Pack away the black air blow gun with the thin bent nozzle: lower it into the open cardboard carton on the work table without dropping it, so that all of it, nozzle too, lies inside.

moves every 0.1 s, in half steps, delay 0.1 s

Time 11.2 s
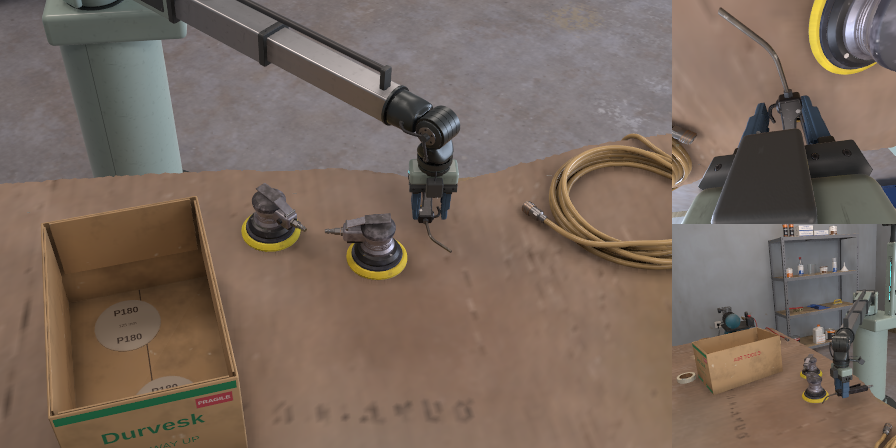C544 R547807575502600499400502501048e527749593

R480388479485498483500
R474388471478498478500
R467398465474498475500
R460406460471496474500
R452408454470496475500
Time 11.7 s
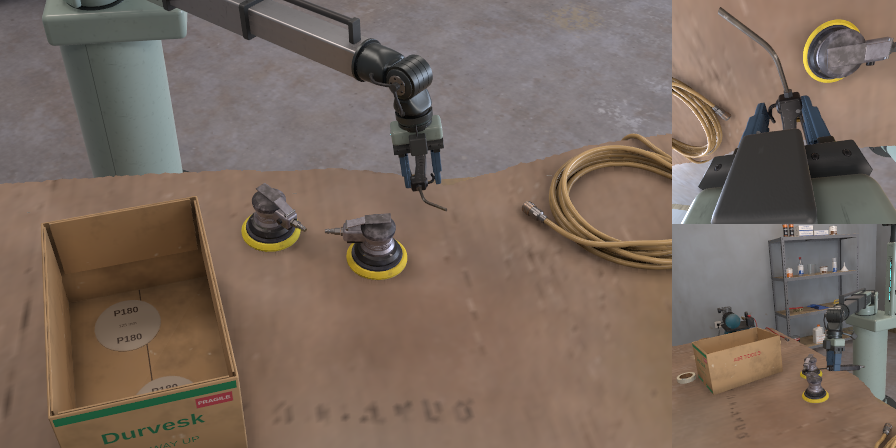C544 R540779567521595479402521496048e509727596

R445414449470496475500
R438422444470496479500
R429426439471496483500
R424434438475498490500
R418444436480498496500
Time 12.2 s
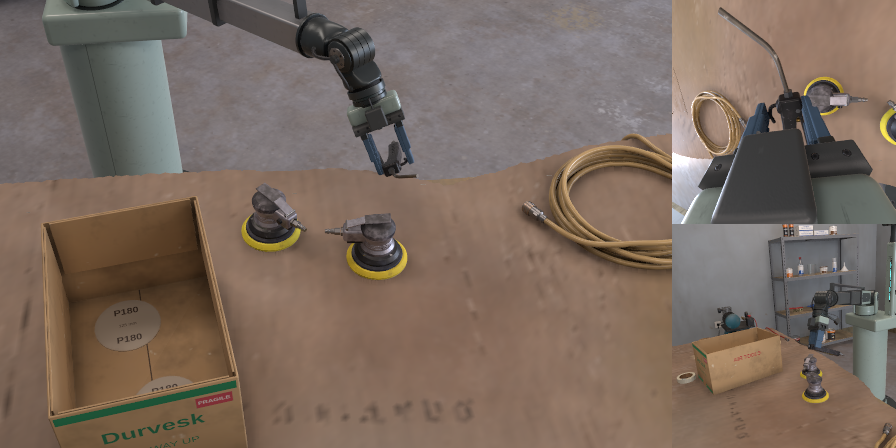C544 R525760554538583459407535486048e489717596

R413452434488496504500
R410456433493496508500
R411464435494498510500
R408472432492498511500
R405476431494498510500
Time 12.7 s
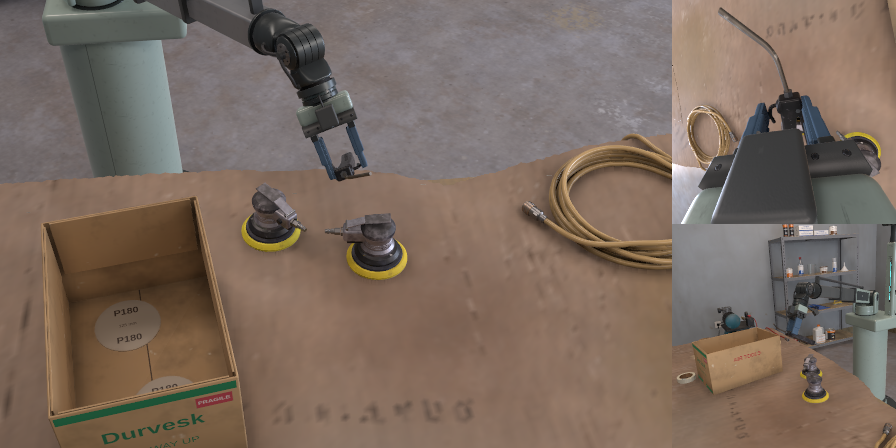C544 R502749536535580452406529480048e469708585

R406480433494498510500
R405484431494498510500
R402490430495498512500
R403494432502498513500
R404498434510498515500
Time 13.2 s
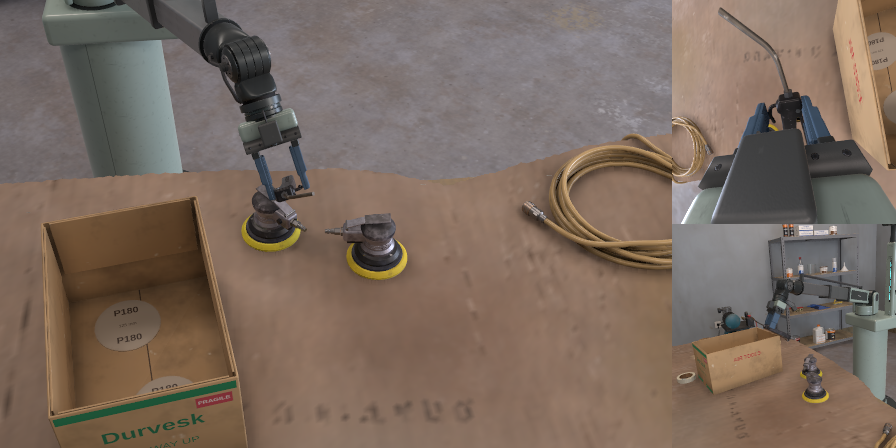C544 R477745517529580448405519477048e450704570

R402504435519496520500
R404508439525496523500
R402512439531498522500
R407514444533498521500
R410518445534496519500
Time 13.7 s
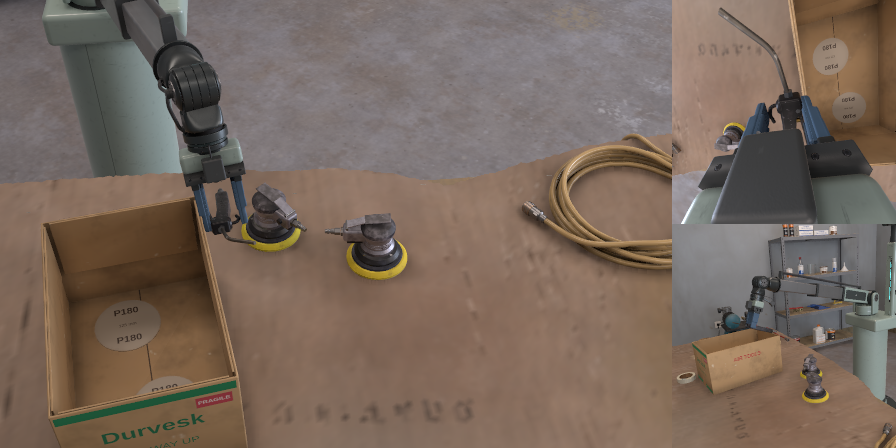C544 R450747499513594469403505476048e433698539

R407520444536496518500
R410524445534498514500
R407528444530498512500
R418526449521500507500
R436522458513500504500
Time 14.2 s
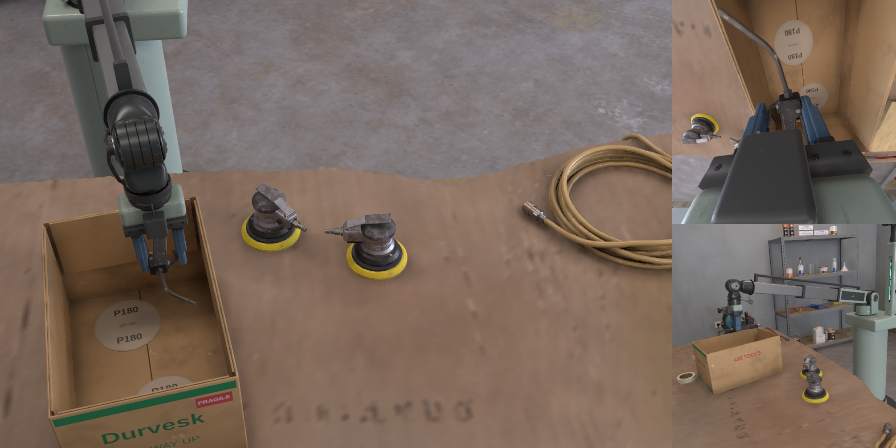C544 R428753485502600495403500474048e422700514

R456518471508500503500
R472514480
R487506491
R494502496
hold
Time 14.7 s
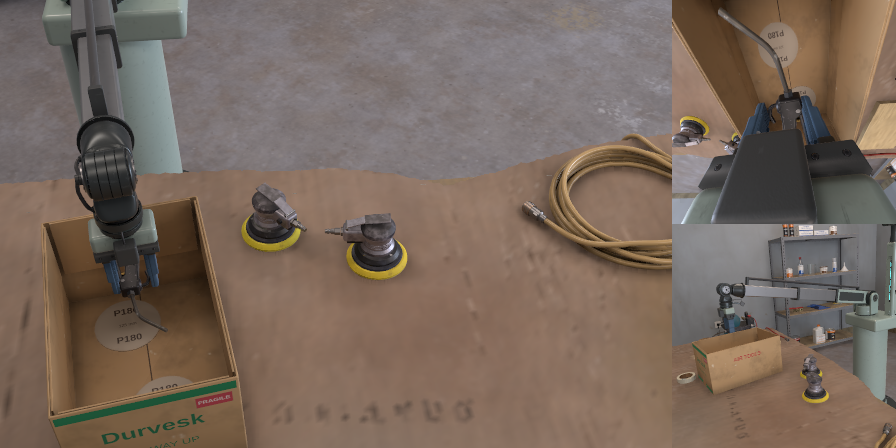C544 R419757479500600500403500474048e413704503

R500498500
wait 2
R500522500
R500548500
R502578499
R503596501
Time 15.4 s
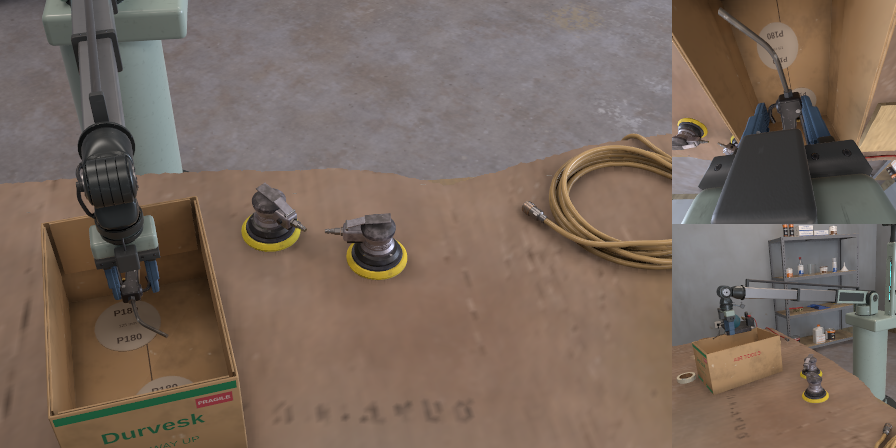C544 R419763479500600500403500474048e413712503

R501608502
R500608500
R500608500
R500610500
R500604500
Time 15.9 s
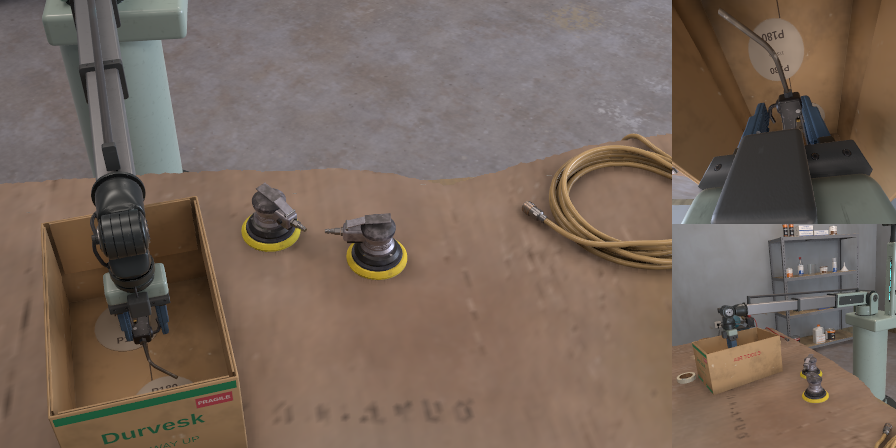C544 R420789479500600500403500474048e413733503

R500606500
R498592501
R500576500
R500554500
R500538500
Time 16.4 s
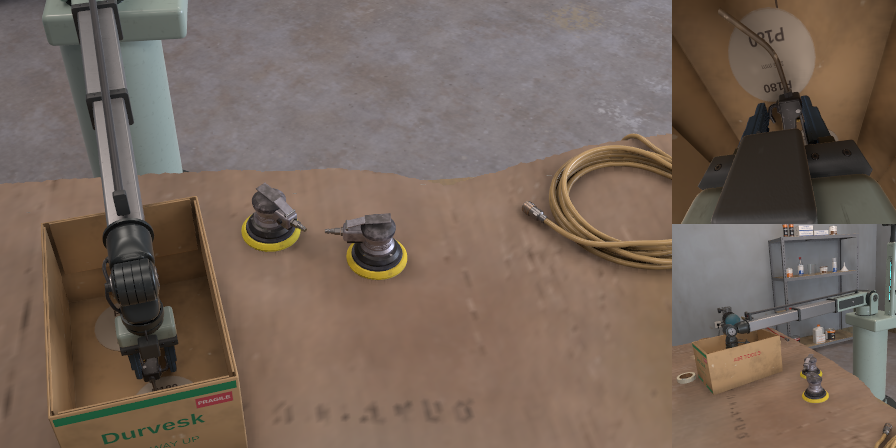C544 R419814479500600500403500474048e413756503

R498524501
R500514500
R500508500
hold
R500502500
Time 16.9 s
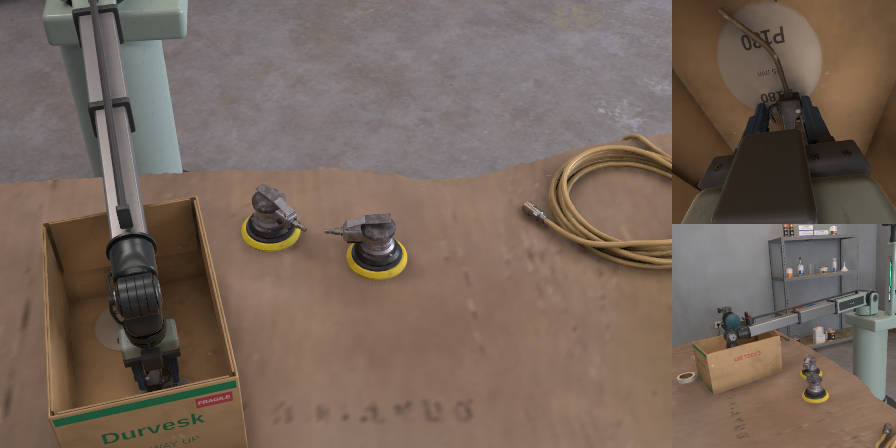C544 R419821479500600500403500474048e413763503

hold
hold
R500502500500500500514
hold
hold
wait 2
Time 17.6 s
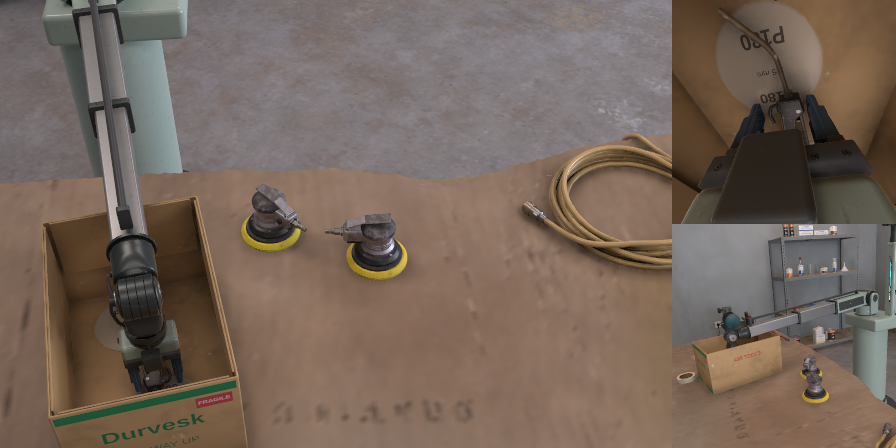C544 R419822479500600500403500474062e413763503

hold
R500486500500500500504
R500464500
R501436502
R501410502
R500394500500500500528
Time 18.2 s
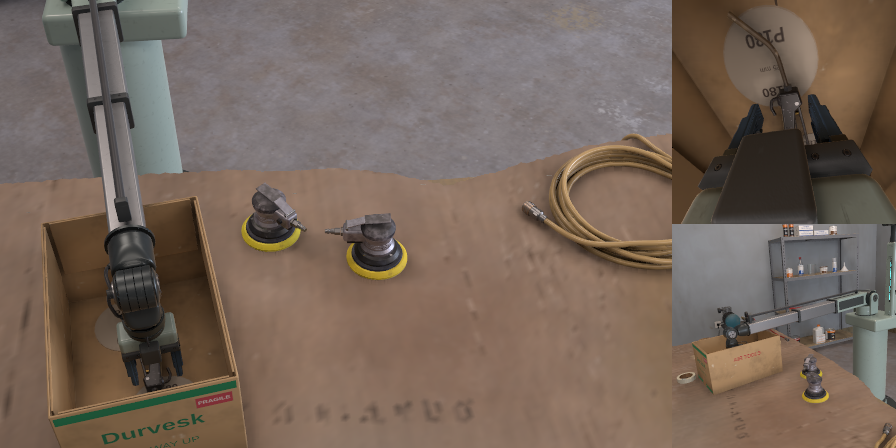C544 R419812479500600500403500474066e413752503

R500388500
R500392500496500500500
R500392500487500497500
R500390500479500495500
R500394500471500492500
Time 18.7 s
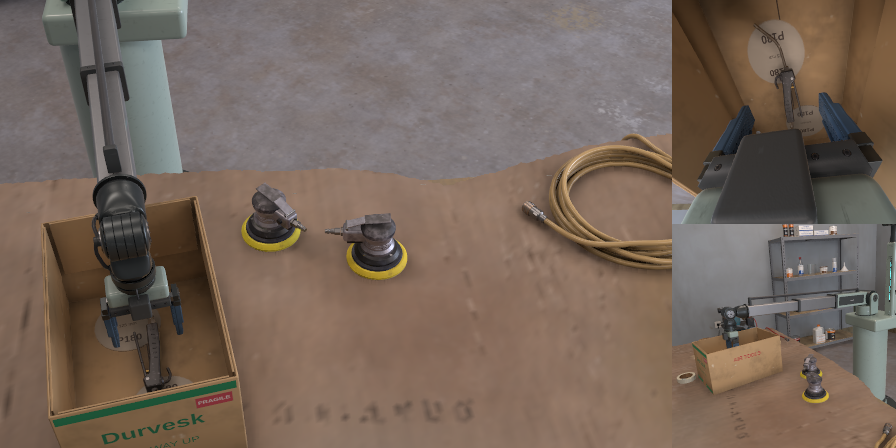C544 R419786479501600496403500474094e413730505

R500400500464500491500
R500404500462500490500
R499410503462500492500
R497408508462500492500
R497414513467500492500
